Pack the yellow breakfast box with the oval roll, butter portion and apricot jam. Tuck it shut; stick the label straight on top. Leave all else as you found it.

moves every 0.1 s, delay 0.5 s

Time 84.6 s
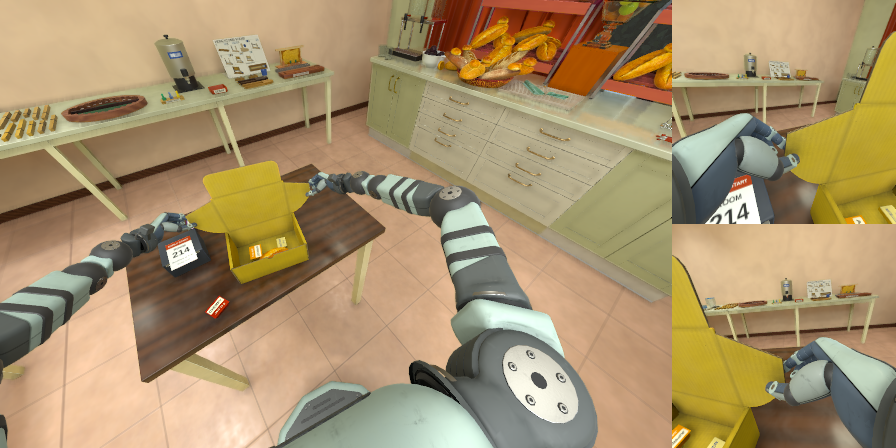C549 R476627399419556481472493596002t512528605i513549606m505536562r491534555e560579328 L394627363569555547552508415000t513466602i514454603m505463559r492466553e389576255 E476549

Rt501511496i501489496m500500498r500500498 Lm500500497r500500498
Rt502515493i503485493m500500497 Lm500500497r500500498
Ri503485494r500500497 Lr500500498
Ri503485494m500500497 Lm500500497r500500498
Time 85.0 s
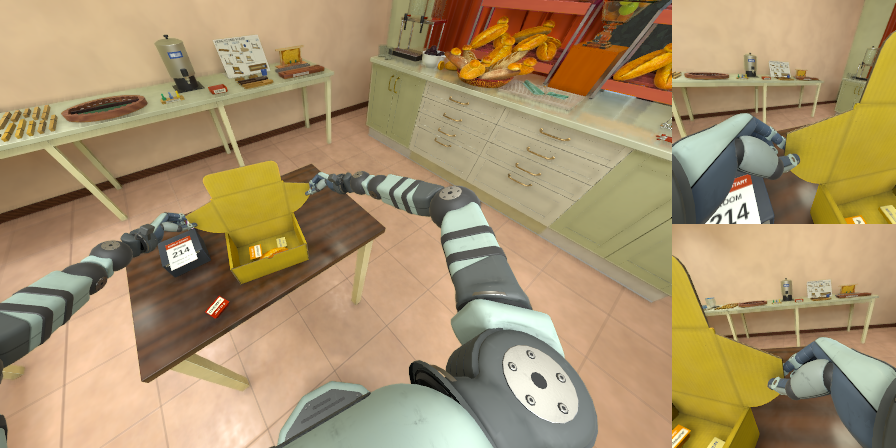C549 R476627399419556481472493596000t512532605i514545606m505536562r491534555e560579328 L394627363569555547552508415000t513467603i514453604m505464561r492466554e389576255 E476549

Rm500500497r500500498 Li501509497r500500498
Rr500500498
Lt501491497m500500498r500499498
Rm500500497r500500498
R501498498
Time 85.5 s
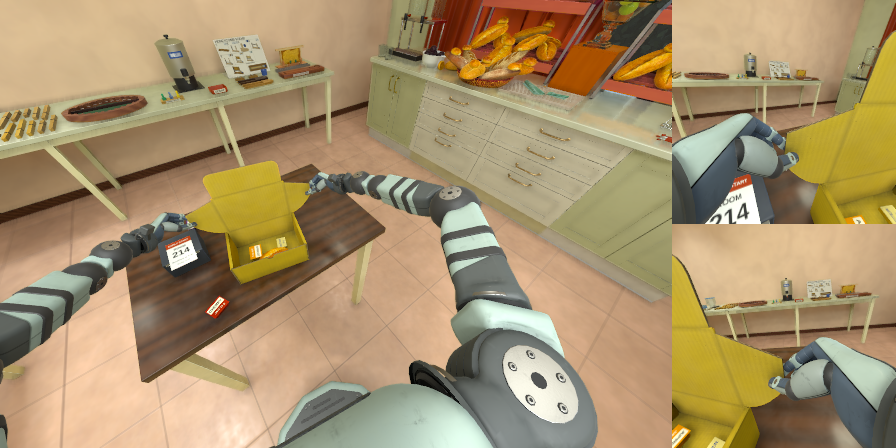C549 R476627399419556481472493596000t513534604i514544605m505537559r491534553e560579328 L394627363569555547552508415000t513465603i514454604m506463557r492466551e389576255 E476549

Rr500501498 L501499497t501489496i502509496m500499499r500499499
hold
Rm500501498r500501498
hold
hold
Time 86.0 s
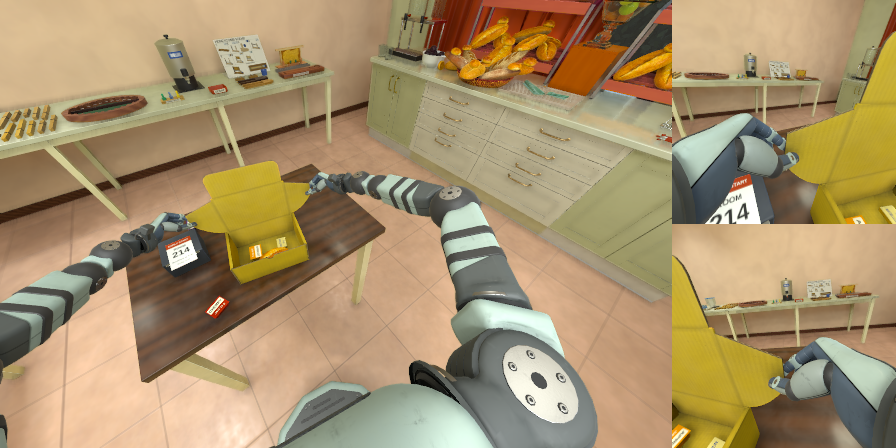C549 R476627399419556481472493596000t513534604i514544606m505537556r491534550e560579328 L394627363569555547552508415000t513466603i514455604m506463554r492465548e389576255 E476549

R502499493501504501500e509504498 L504499494501496501500
R503500486502509501500r500501499e519502496 L508500489502491501500
R504500478503513502500e524500494 L513500484503487501500
R503500473504516502500e521499494 L517501481504484501500e491495483
R500501472504518502500 L520502482504482501500t502491497i501511496e493499487
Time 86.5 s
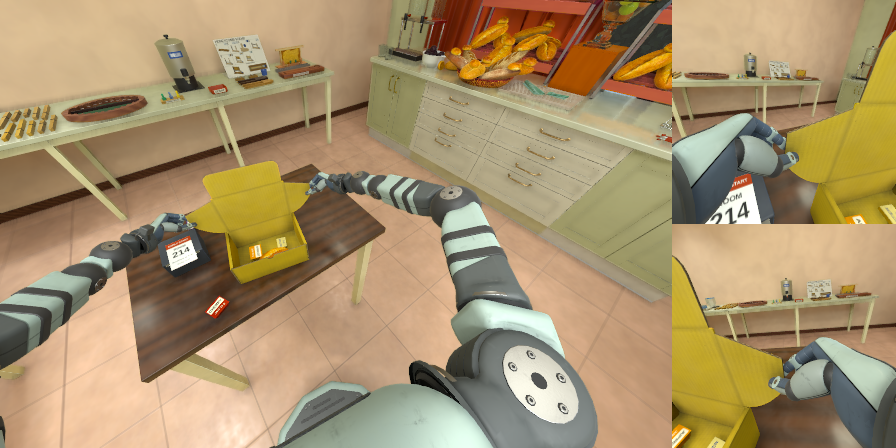C549 R476627398419556481472493596000t513534604i514544606m505538553r491535548e560579328 L394627362569555547552508415000t513465603i515454604m506462553r492464547e389576255 E476549

R496502472504518502500 L522502485503482501500e497503494
R491502473503518501500 L525502489502483501500e501503502
R488503474501518501500 L526504491501482501500
R487504477501518501500 L525505494501482501500
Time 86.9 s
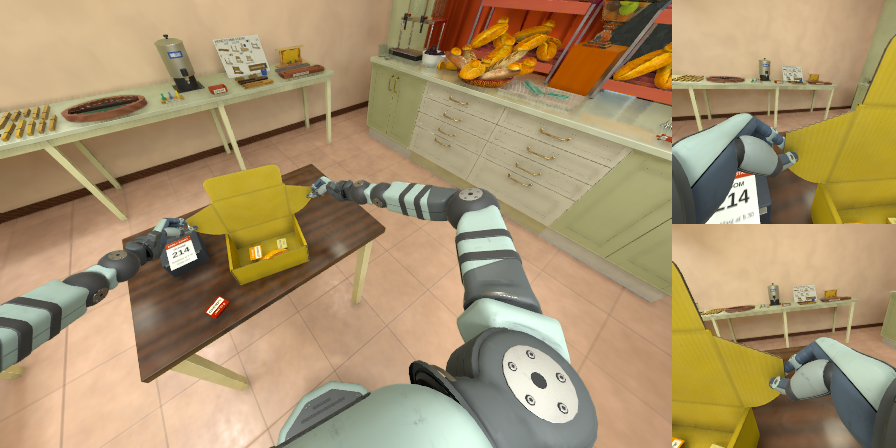C549 R478627393416555495487489599000t512534604i514544606m505538553r491536547e568579326 L396627358560555558564511424000t513464603i515454604m506462553r492464547e386572250 E476549

R486504479501519500500 L524505496501481500500
R485503481500519501500 L524506498501481499500
R484503482500518501500 L524505500501482499500
R482503484500518502500 L524505502500482498500
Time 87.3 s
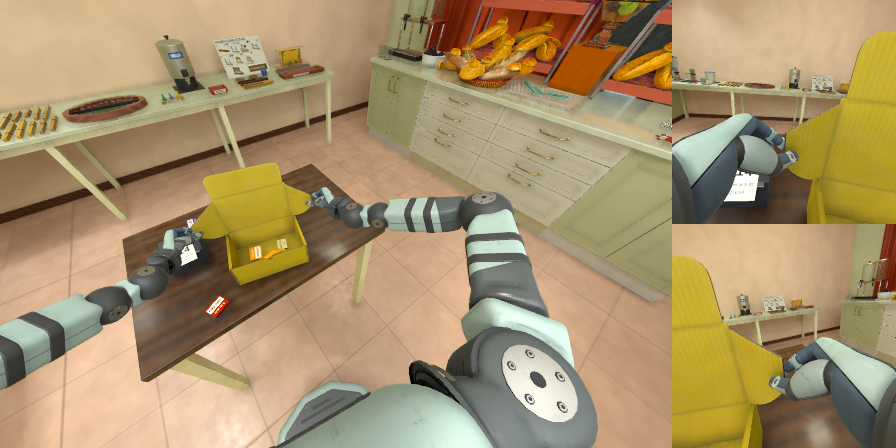C549 R476627384419553524518484597000t514534604i514545606m505538553r491536547e573580325 L404627352538553576583516447000t514464603i514454604m506462553r492464547e383571247 E476549

R482503485500517502500t499514495i503484493 L522505503500483498500
R485503488500514502500 L517505503501486498500t498490496
R488502491499510501500 L512505502501490499500
R493501495499505501500 L508503501500494499500
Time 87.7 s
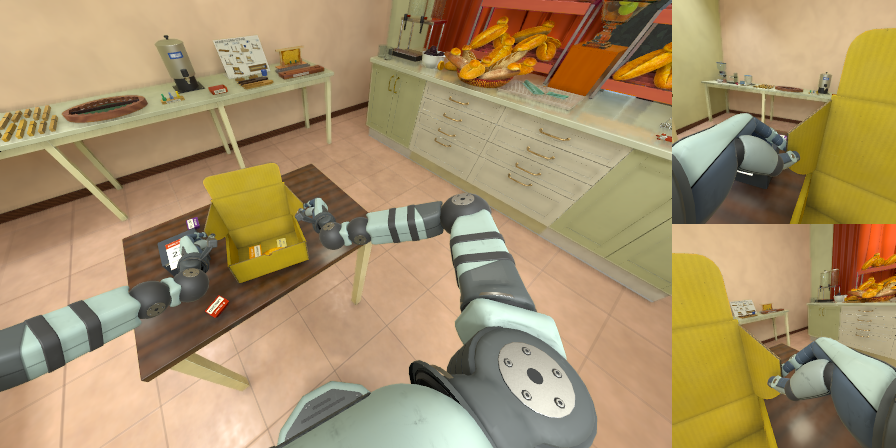C549 R473628377426552544541483589000t514534604i514545606m505538553r491536547e566582327 L412628351518552584593517469000t515465604i514454604m506462553r492464547e387574252 E476549

R497500497
L502502500
hold
hold
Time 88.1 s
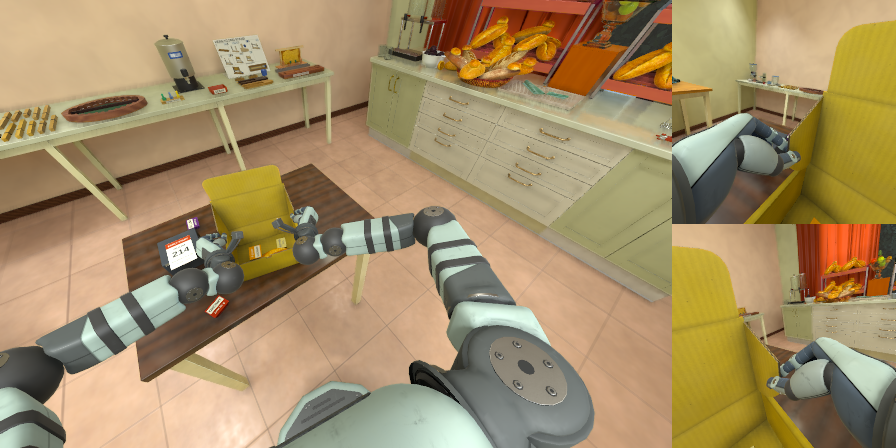C549 R467629372438550560562485577000t514532605i514544605m505538553r491536547e552594327 L419628352499549587598516492000t515466604i514454604m506462553r492464547e395592259 E476549

R500507495501499501500t498516494i503485494 L502510496502500500500
R502515492501500502500 L503517493505499499500
R503519491501500503500 L502521492507498499500t497489495
R503520491501499503500 L501523492507497499500
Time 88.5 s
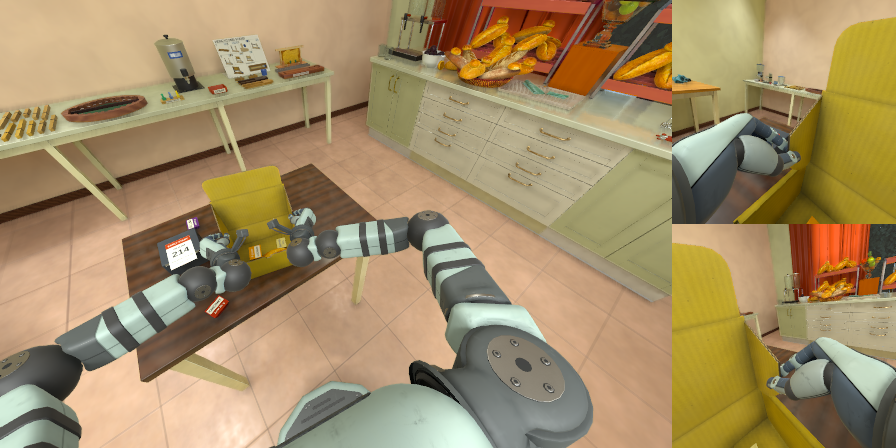C549 R466629372439550561564485576000t514532605i514544606m505538553r491536547e551595326 L420629352497550587599515494000t515466604i514454604m506462553r492464547e396594260 E476549

R504520493501499503500 L499522493506497499500
R503518494500499503500 L499520495505497499500
R502516495500499502500 L500518495505497499500
R503515496500499501500 L501516495504498500500
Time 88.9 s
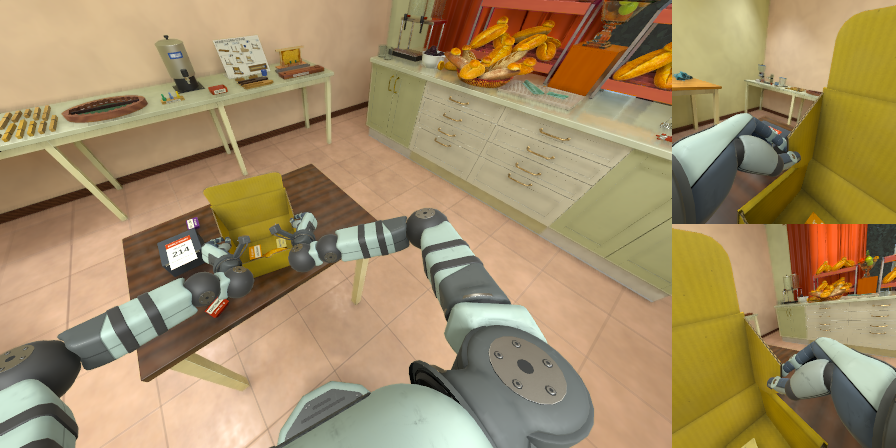C549 R467632371438548562564485575000t514532605i514544606m505538553r491536547e550593327 L420632350496545589599515497000t515466604i514455604m506462553r492464547e396592261 E476549

L501511498502499500500
R502504499499499500500 L500506499
hold
hold
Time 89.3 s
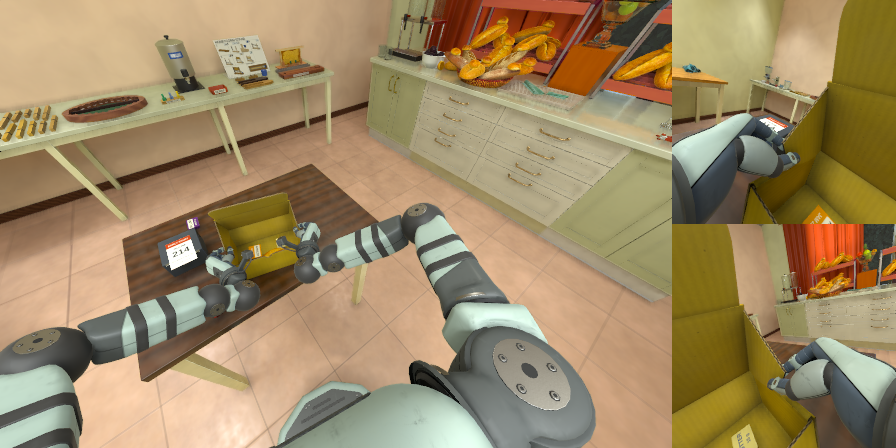C549 R469640368436544563565487575000t513532605i514544606m505538553r491536547e548590328 L419640347492537593599514503000t514466604i514455604m506462553r492464547e399590265 E476549

hold
L500504499
L500505499
hold
hold
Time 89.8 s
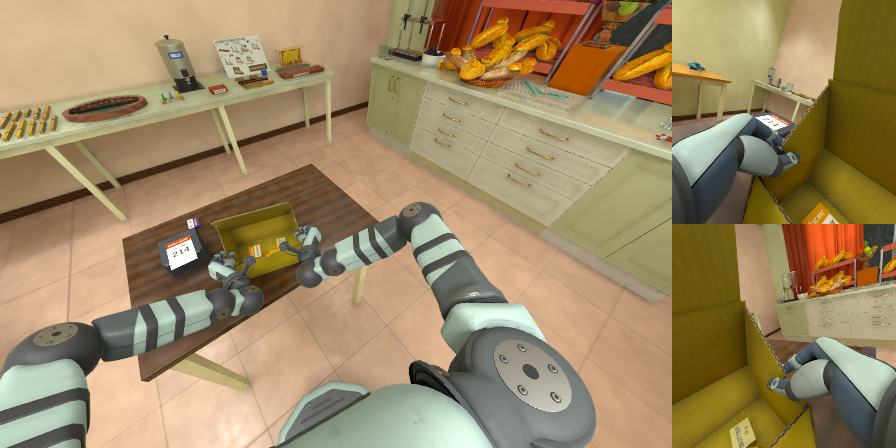C549 R469643367435543563565487575000t513531605i514544606m505538553r491536547e545590328 L420643346491534594599514505000t514467604i514456604m506462553r492464547e402591267 E476549

Lt497487495i502508497
hold
R500500500500500500500
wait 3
R500500500500500500500
hold
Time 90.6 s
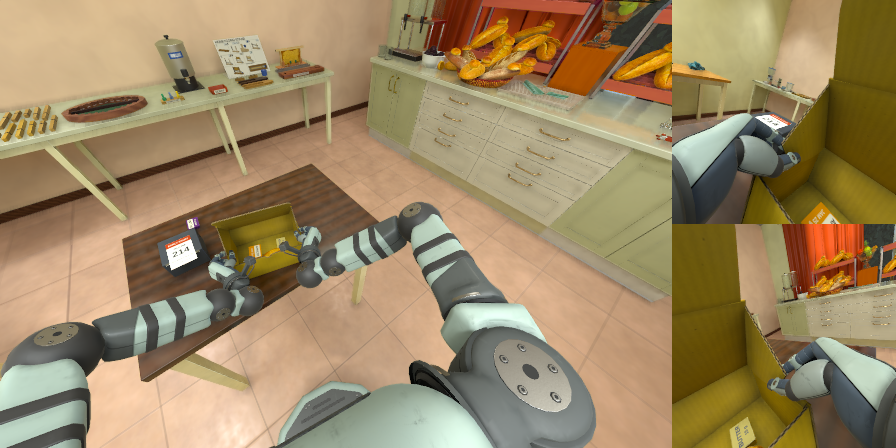C549 R469643367435543563565487575000t513531605i514544606m505538553r491536547e545590328 L420643346491534594599513505000t515467604i515456604m506462553r492464547e402591267 E476549

hold
hold
Ri502487495
R501500499499499500500t500508498i501494498 L500504500
R502501499499498500500t500499500i501500500 L500505500
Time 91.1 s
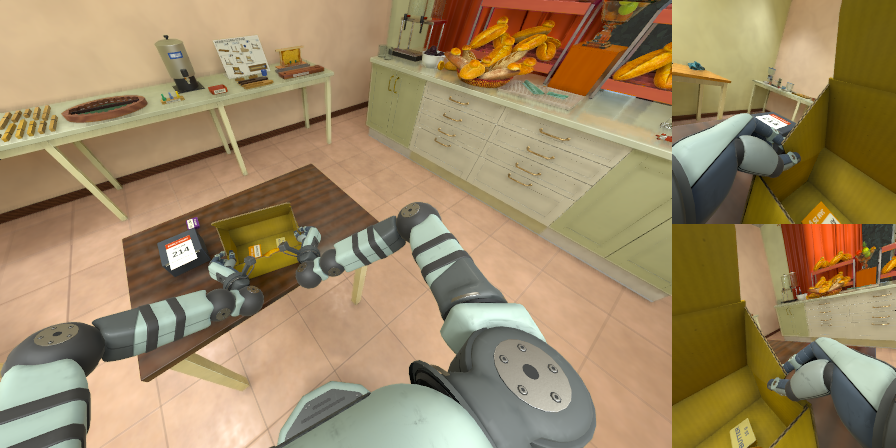C549 R469643367436542564565487574000t513531605i514544606m505538553r491536547e544590328 L419643346491534594599513505000t515467604i516455604m506462553r492464547e402591267 E476549

R502501500i500501500
R501500500498499499500 L500505500
R500499500499500500500t500501499i499501500 L500505500
R501499498t500500499i499502500
R504495491t500497499i499506500m500500501r500500501 L499505500
R507491483499499499500t501493499i499509500m500499504r500499504 L499506500
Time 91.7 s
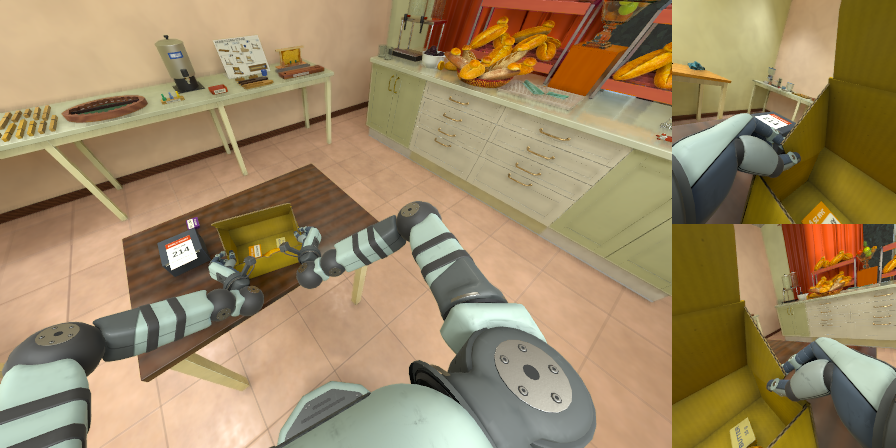C549 R469643367435542563564487575000t512529605i514544606m505538553r491536547e545589328 L420643346491534594599513505000t515467604i516455604m506462553r492464547e402591267 E476549

R512488479499498499500t501489499i499512500
R516487480500496500500t500489500i499512500m500499506r500499504
R522485488500490500500t500490500i500512500m500500504r500499504
R527481498500485499500t500490500i500512499m500501503r500499504
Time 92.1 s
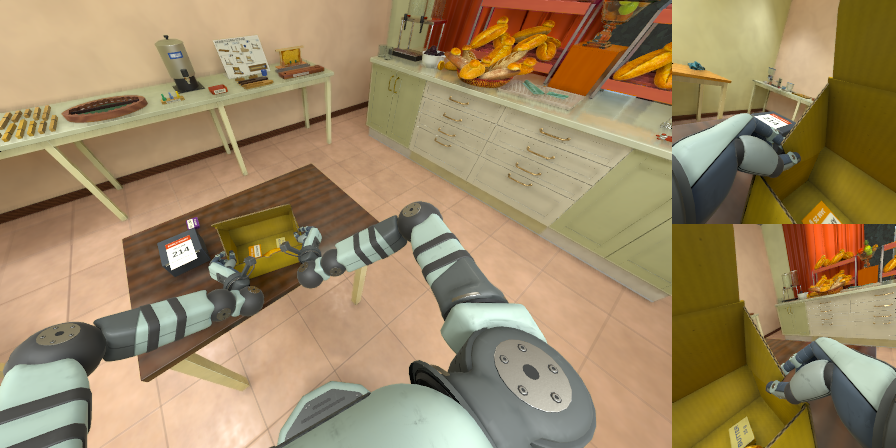C549 R470642366435543563564488576002t512527605i514546606m505538553r491536547e546589328 L419644346491534594599513505000t515467604i516456604m506462553r492464547e402591267 E476549

R528474507497484496500t500489500i500511500m500501503 L500505499
R525468512495485493500t500489500i500511500m500500503r500500502
R518465514494485492500t500488500i500511500r500500501
R511463515494485491500t500489500i500511500
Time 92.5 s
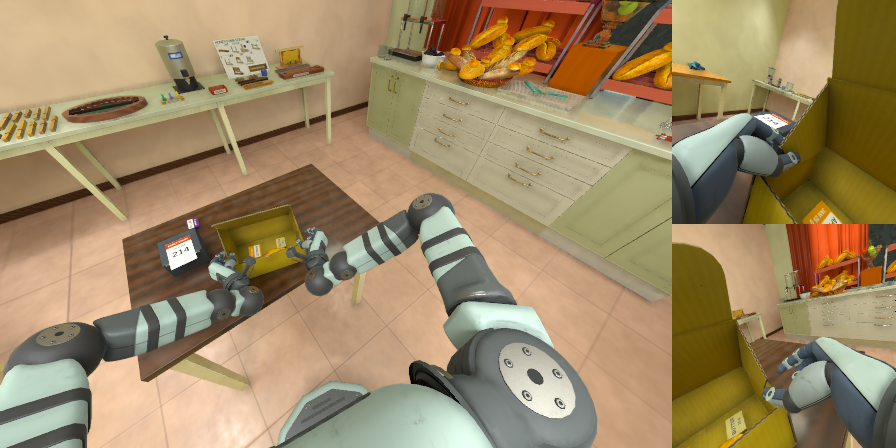C549 R475638359432544559560488579018t513517604i513559606m505536558r491535551e550584329 L419644347491534594599514505000t515467604i516456604m506462553r492464547e402591267 E476549

R502464516494484492500t500493500
R495465518495483493500t500498500
R487466519496482493500
R480468518497482494500
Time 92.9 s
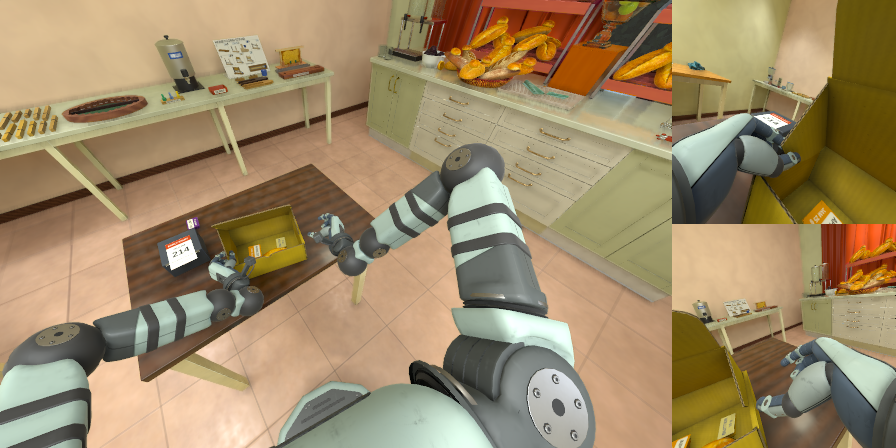C549 R486627361424551540540488591037t513505604i513572606m505537562r491534555e557556326 L419644346491534593599513505000t515467604i516456604m506462553r492464547e402592267 E476549

R474471516497482495500 L500506500
R470474515496482496500
R467478513496482497500
R466484509495482498500
